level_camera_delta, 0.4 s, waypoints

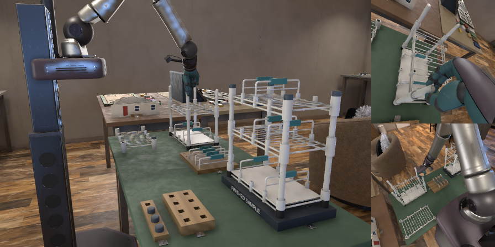R 11 181 1420, 1 100 0, 7 0 100, 7, tips 15 34 124, 24 59 125, 6 52 124, -10 43 56, -22 42 51. Base. Camera 481, 0 23 97, 100 1 0

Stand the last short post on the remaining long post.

R500498501500500500505t499497500i500503500m500504500r500500500l501499501 B500500500
